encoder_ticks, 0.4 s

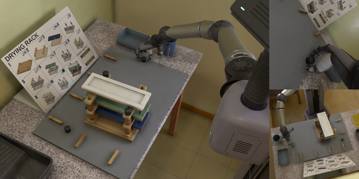R joints 69 76 79 61 -56 -26 -34, 491 -516 30, 0 0 -100, 100 -1 0, 37, tips 12 14 104, 20 64 105, 5 64 105, -9 33 55. Torso joints 777. Base. Camera 208 558 1055, 19 -63 -75, -95 -31 1
2831,2911,2946,2747,1410,1757,1665,37,12,14,104,20,64,105,5,64,105,-9,33,55,777,0,0,2048

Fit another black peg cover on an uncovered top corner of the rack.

2829,2910,2946,2746,1412,1758,1663,27,12,19,104,20,59,105,5,58,105,-9,34,55,777,0,0,2048
